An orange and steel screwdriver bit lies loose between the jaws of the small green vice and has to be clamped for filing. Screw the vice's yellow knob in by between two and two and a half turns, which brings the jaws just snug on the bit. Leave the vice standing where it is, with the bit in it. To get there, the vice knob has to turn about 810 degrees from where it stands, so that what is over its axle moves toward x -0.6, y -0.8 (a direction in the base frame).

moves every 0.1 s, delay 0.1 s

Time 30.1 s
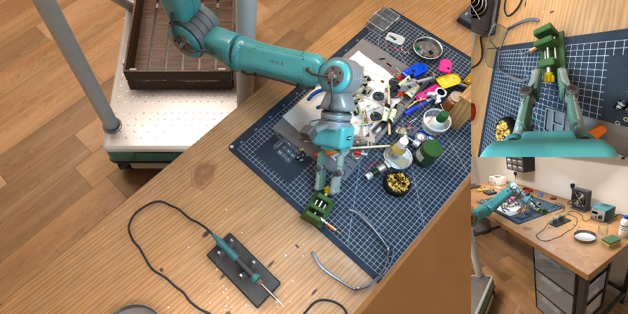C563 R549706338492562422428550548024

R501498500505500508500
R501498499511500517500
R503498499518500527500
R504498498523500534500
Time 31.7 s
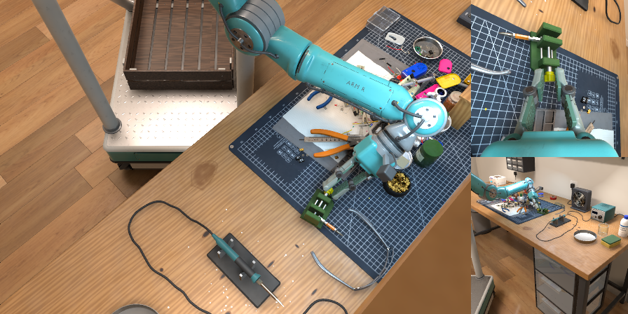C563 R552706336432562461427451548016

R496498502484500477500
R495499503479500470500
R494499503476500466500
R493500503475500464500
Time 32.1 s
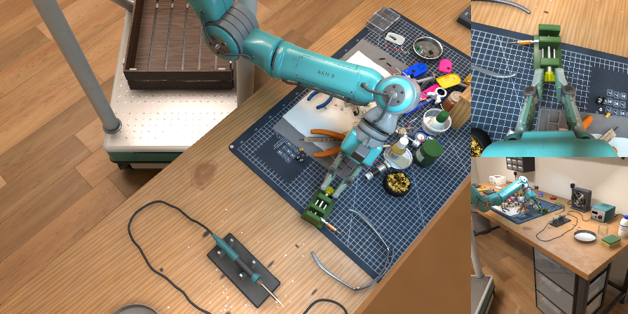C563 R551706337459572444416494555016

R494500503477501467500
R495500503482501474500
R496500502488500483510
R498500501494500492508
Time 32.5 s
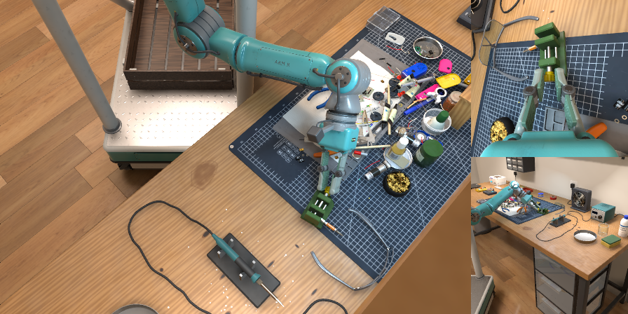C563 R549706338490564424426546549016

R499499501
hold
hold
hold
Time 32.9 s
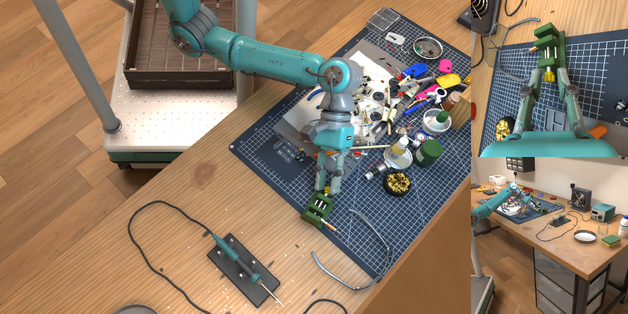C563 R549706338492562422428550547024

R500498500503501505500
R501498500508500512500
R502498499515500521500
R503498498522500531500
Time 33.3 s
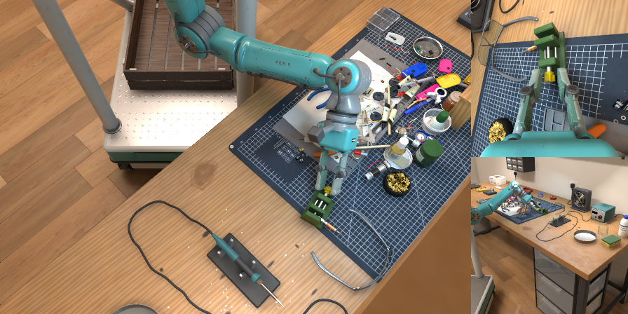C563 R549706337484567427422537551024

R504498498525501536500
R504498498524501535500
R503498499522500531500
R502498500518500525500
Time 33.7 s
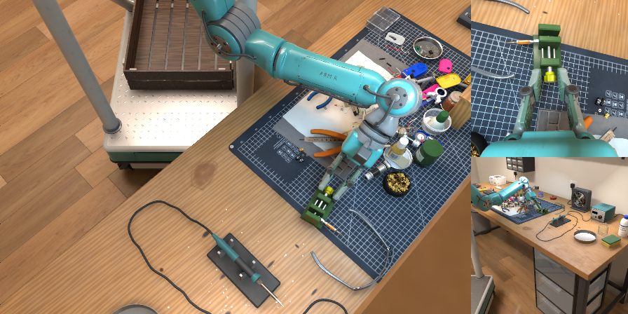C563 R551706336447569451419476554024

R502499500513500519488
R501499500507500510500
hold
hold
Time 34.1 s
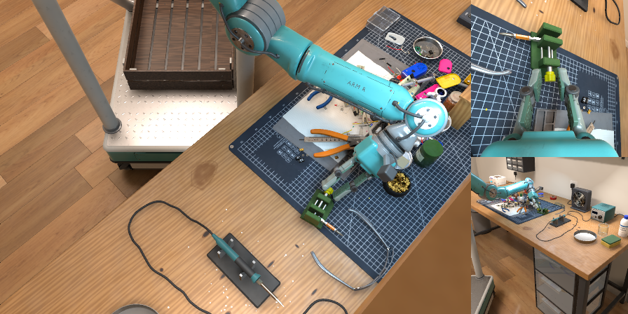C563 R552706336431562462428449548024

hold
hold
R499499501498500497500
R498498501493500490494
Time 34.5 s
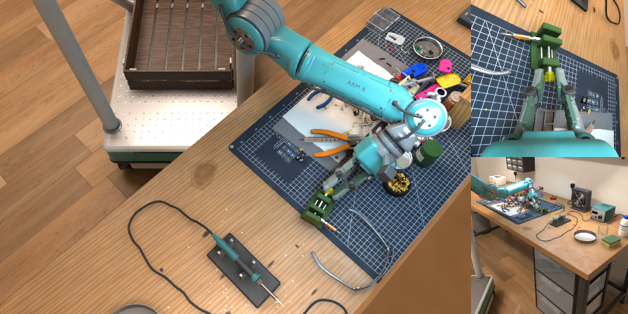C563 R552706336432562461428450548016

R497498502488500482500
R496499503482500473500
R495499503477500468500
R493500504475500465500
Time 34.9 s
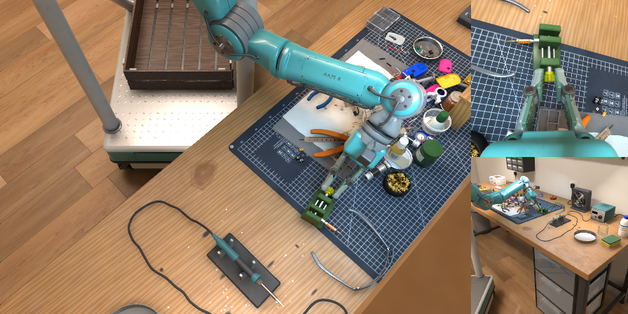C563 R551706336454571447417487554016

R493500504475500464500
R494500503479501470500
R496500502485501479510
R498500501492501488508
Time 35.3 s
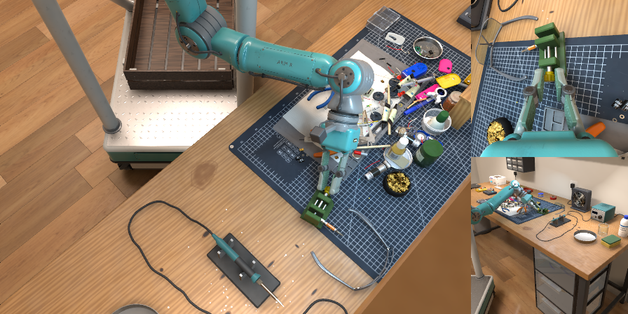C563 R549706338488565425424543549016

hold
hold
hold
hold
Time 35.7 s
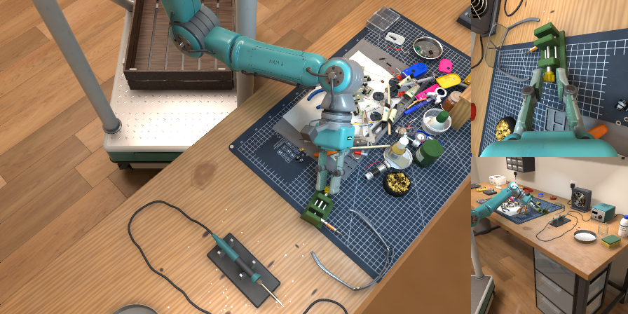C563 R549706338492562422428550548024

R499498501
hold
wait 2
R501499500505500508500
R502498500512500517500
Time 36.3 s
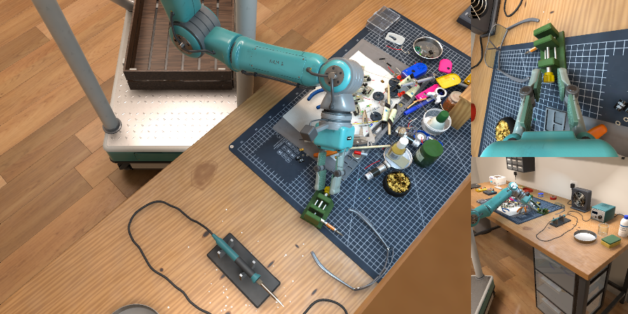C563 R549706338491562422428550548024

R503498499519500527500
R504498498523500534500
R504498498524500536500
R504498499524500534500
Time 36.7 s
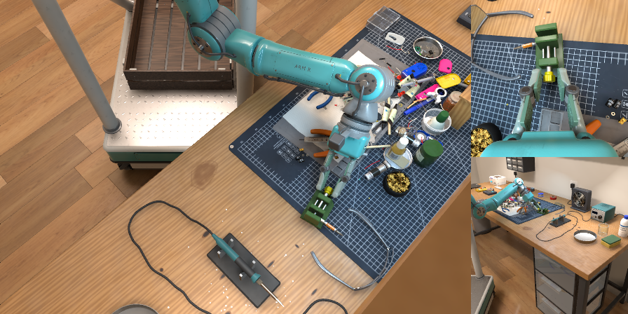C563 R550706337466571439417507555024

R503498499521500529500
R502498499516500522488
R500499500510500513500
R500499501504500505500
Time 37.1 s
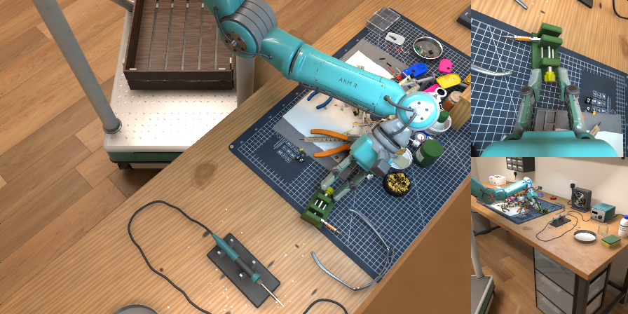C563 R552706336435564459425455549024

hold
hold
hold
R500499501500500499494
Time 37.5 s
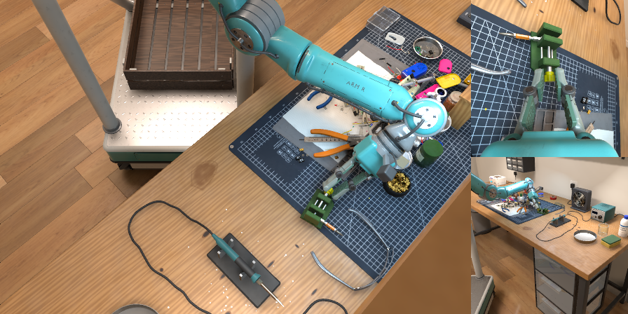C563 R552706336432562461428450547016

R499498501496500494500
R498498502490500486500
R496498503484500477500
R495499503480500470500
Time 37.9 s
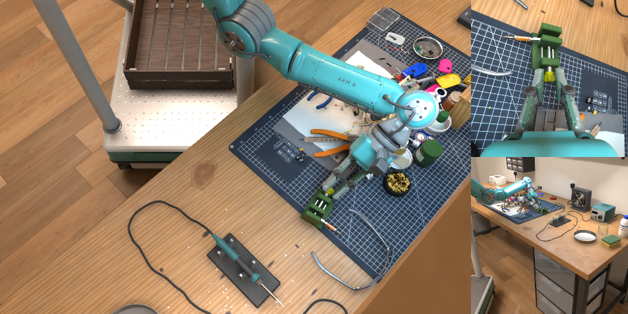C563 R552706336441567455421466551016

R494499503476500466500
R494500503474500464500
R494500503477501467500
R495500503482501473500
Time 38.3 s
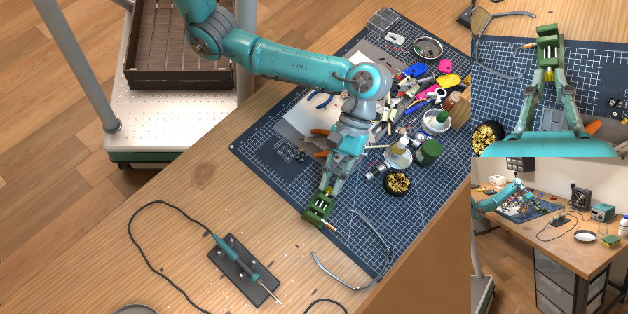C563 R550706337479569431419527552016

R496500502489500483510
R498500501495500493508
hold
R499499500
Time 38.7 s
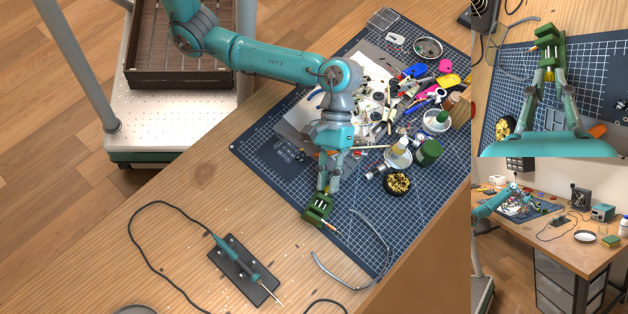C563 R549706338493562422427550547016

hold
hold
R500498501503500504500
R501498500508500512500
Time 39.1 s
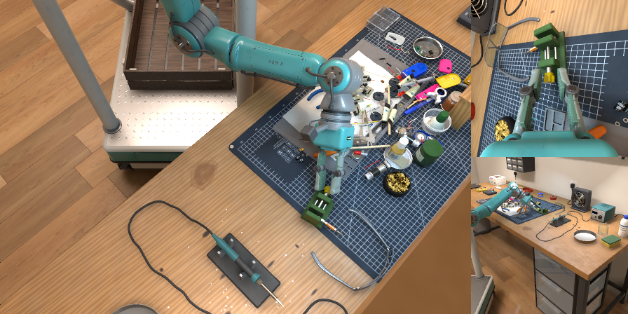C563 R549706338492563423427549547024

R503498499514501522500
R504498498521501531500
R504498498524500535500
R504498498524500535500
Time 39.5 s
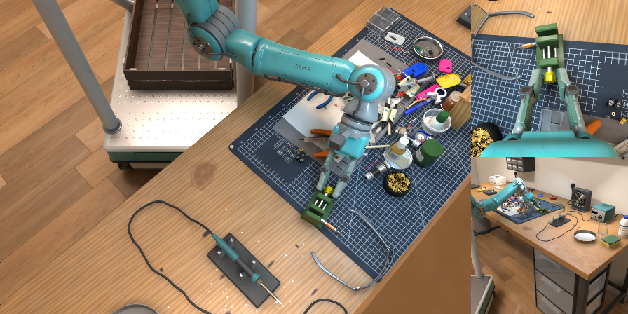C563 R550706337466571438416507554024

R503498499523501532500
R502498500519501526500
R501499500513500518488
R500499501506500509500
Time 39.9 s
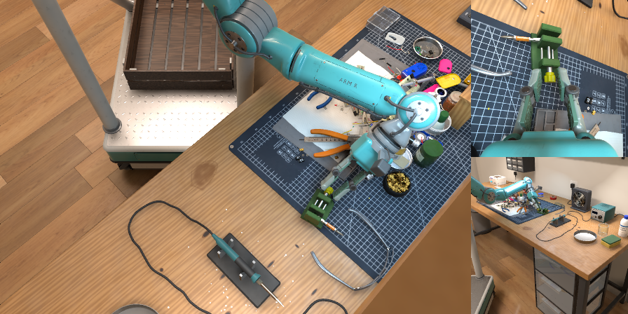C563 R552706336435564459426455549024

R500498501502500502500
hold
R499499500
hold
R499499500498500497494
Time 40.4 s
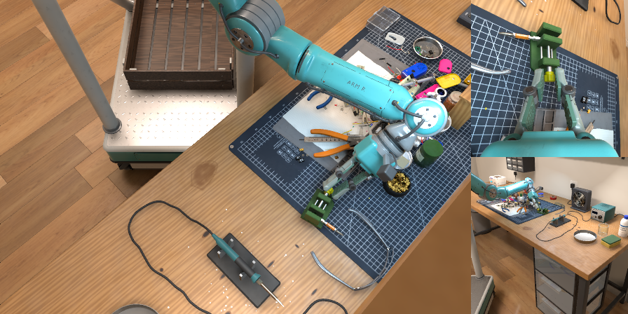C563 R552706336432562462428450547016

R498498501493500490500
R497498502487500482500
R496499503482499474500
R495499503478500468500
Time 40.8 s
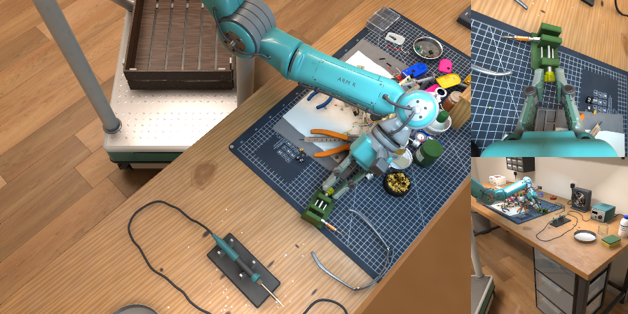C563 R552706336441568455421466552016

R493500503475500464500
R493500503475501464500
R494500503480501470500
R496500502485501478510
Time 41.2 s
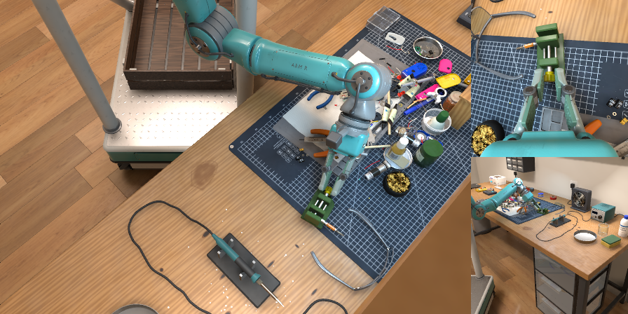C563 R550706337479569431419527552016

R498500502491500488508
hold
hold
R499499500501501502500
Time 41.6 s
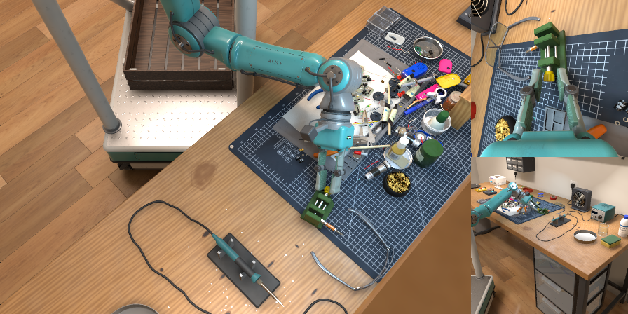C563 R549706338493562422427550547026

R500498500506501508500
R502497499511500516500
R503498498518500527500
R503499498523500534500
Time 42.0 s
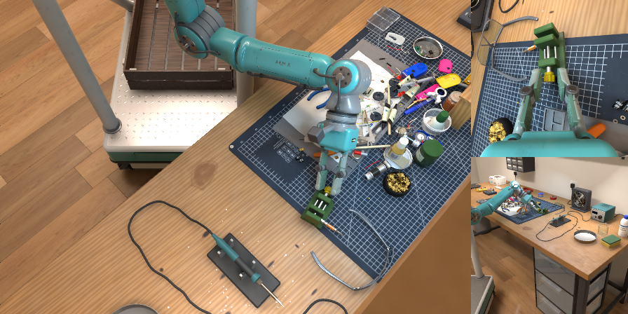C563 R549706337484567427422537551024

R504498498525500536500
R504498499524501534500
R503497500520501529500
R502498500516500522488
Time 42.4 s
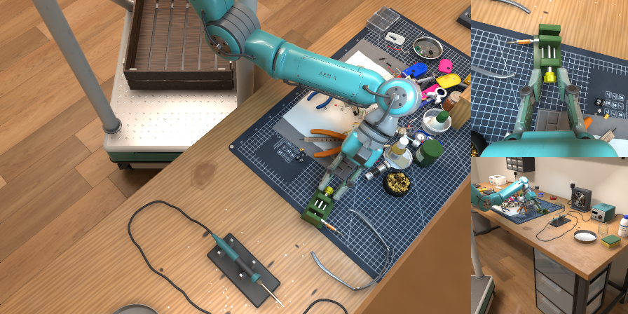C563 R551706336447569451419475553024

R501499500510500514500
hold
hold
R499499501
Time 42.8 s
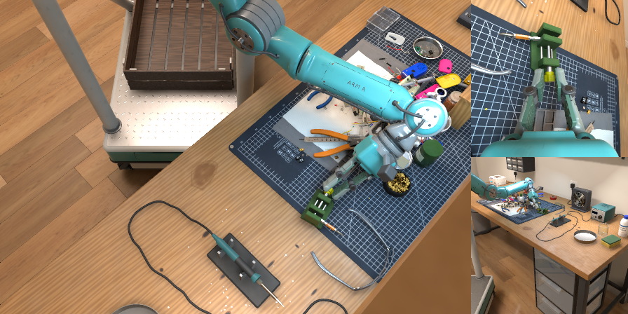C563 R552706336431562461428449547016

R498499501496500494500
R498499502491500486494
R496499502484500477500
R495499503479500469500
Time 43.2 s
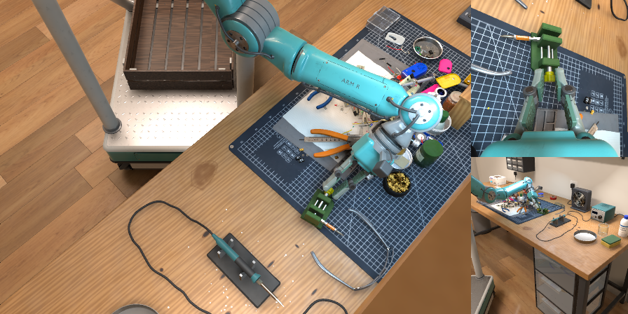C563 R552706336438566457423460550016

R494500503476500465500
R493501504475500463500
R493501504477500467500
R494501503482501474500
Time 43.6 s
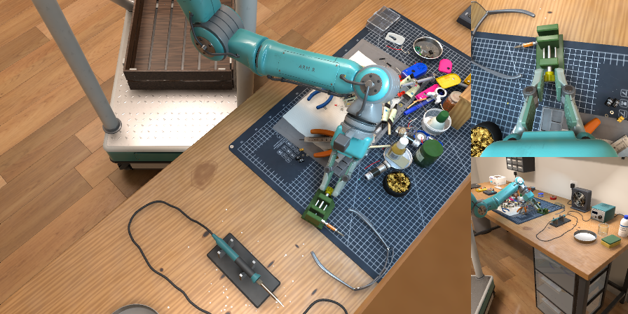C563 R551706337474570434417520553016

R496500502489501483510
R497500501496501492508
hold
hold
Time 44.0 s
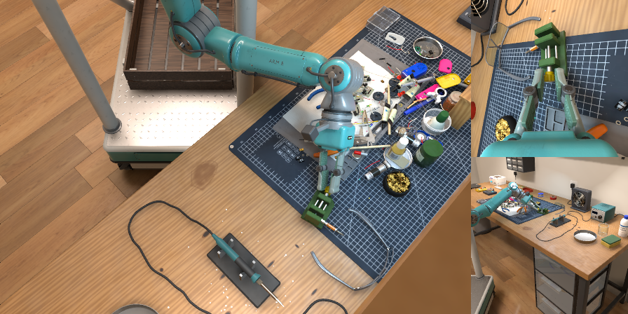C563 R549706338493562422427550547016

hold
hold
R500498500502500504500
R501497500508500512500
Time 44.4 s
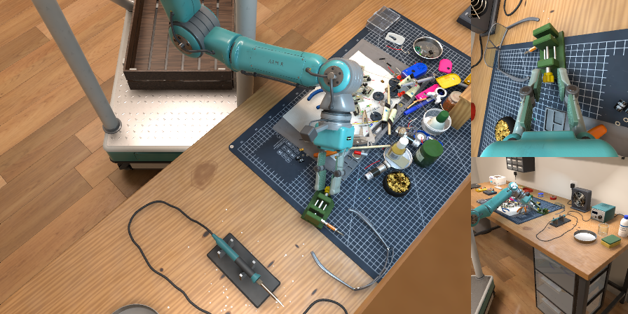C563 R549706338492563422428550548024

R502498499515500522500
R504498498521500531500
R504498498524500535500
R504498499524500535500
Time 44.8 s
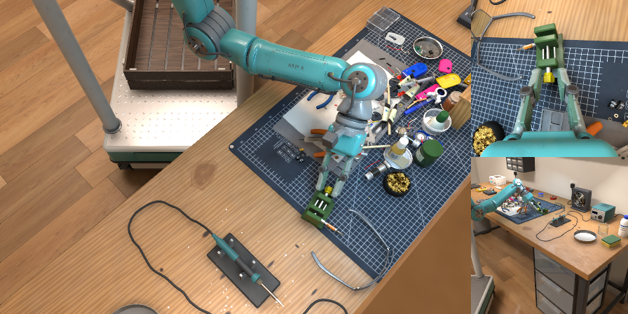C563 R550707337471571435417515554024

R503498499522501532500
R503498499518501526500
R501498500513500518488
R500499501507500509500
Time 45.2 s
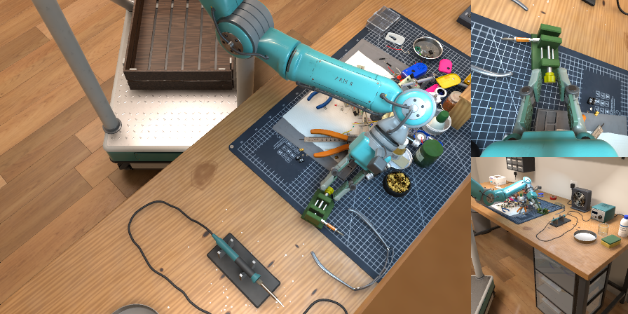C563 R552706336437565458424459550024

hold
hold
hold
hold
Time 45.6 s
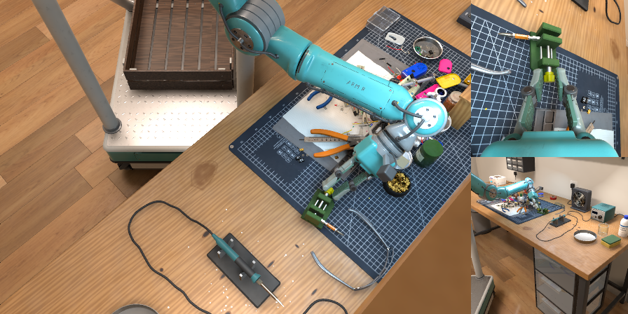C563 R552706336432562462428450547016

R499499501499500498500
R499498501495500493494
R498498501491500487500
R496498502486500480500
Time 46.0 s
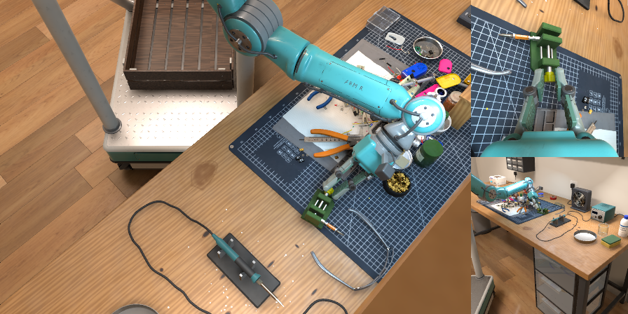C563 R552706336435564460426455549016

R495498503483500476500
R495498503482500474500
R495499502483500475500
R496499502486500480500
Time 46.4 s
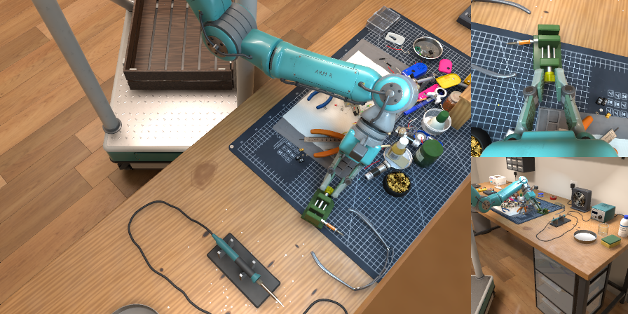C563 R551706337459572444416495554016

R497499502490501487500
R498499501495501494500
hold
hold
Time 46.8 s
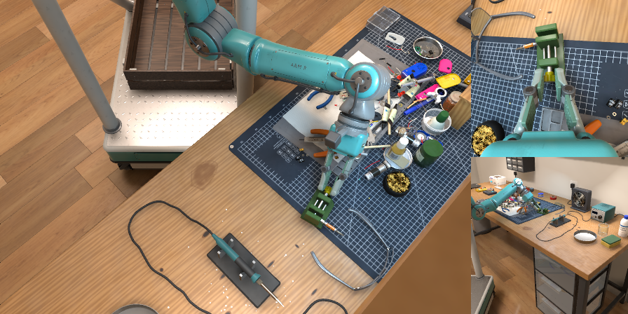C563 R550706337475570433418521553016

R499498501500500500510
R499498501500500500508
hold
R499499500
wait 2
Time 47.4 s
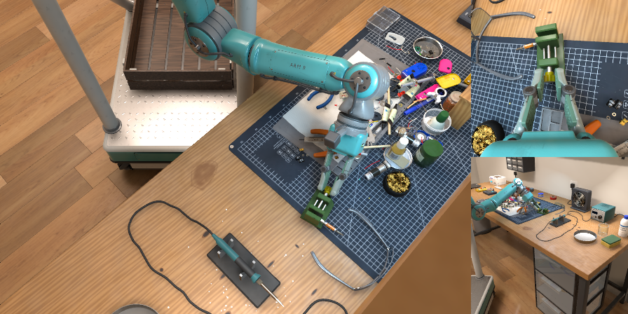C563 R550706337475570433418521553020

R500497502
R501492506
R503485510
R505475515
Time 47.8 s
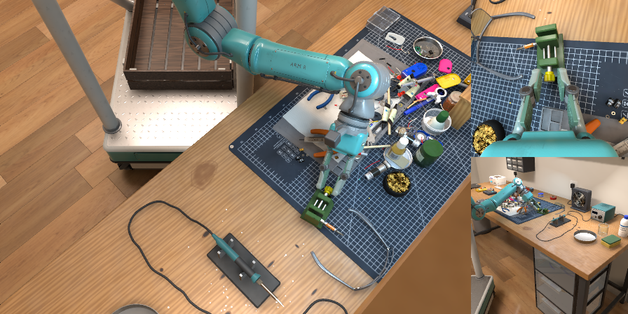C563 R550705338475570434418521553024

R507467517500500500540
R506463516500500500540
R504465514500501500540
R503473510500501500540
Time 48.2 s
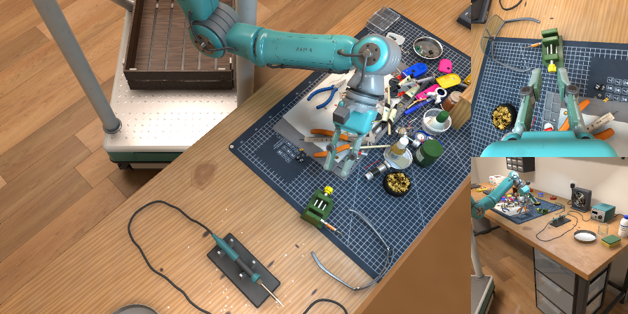C563 R553692344475570433418521553024

R502481505500500500540
R500491503500500500540
R499497502500500500533
R499499501
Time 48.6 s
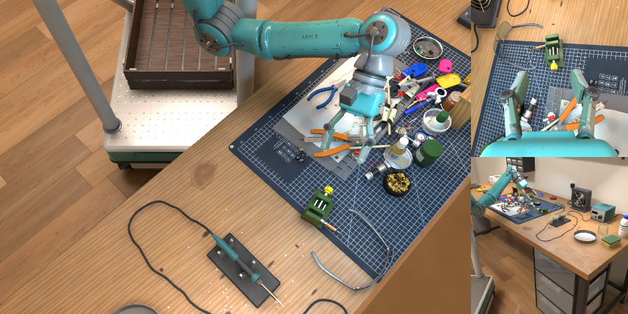C563 R554684347475570434418521553064

hold
hold
hold
hold
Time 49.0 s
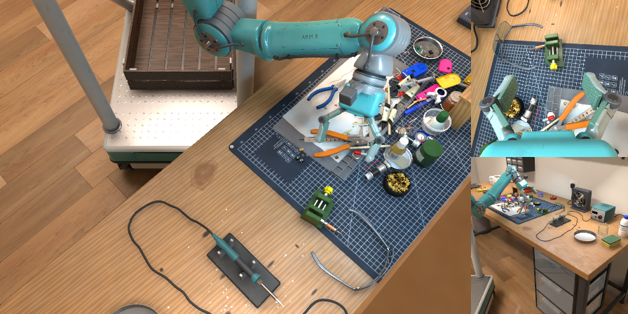C563 R554684347475570434418521553096

hold
hold
hold
hold
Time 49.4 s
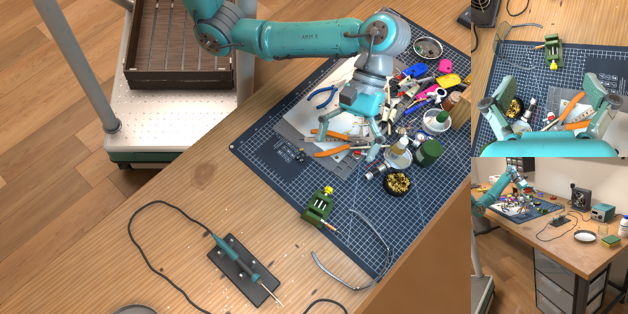C563 R554684347475570434418521553096

hold
hold
hold
hold
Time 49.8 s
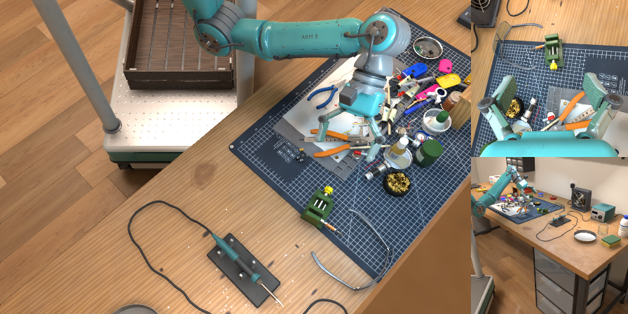C563 R554684347475570434418521553096

done
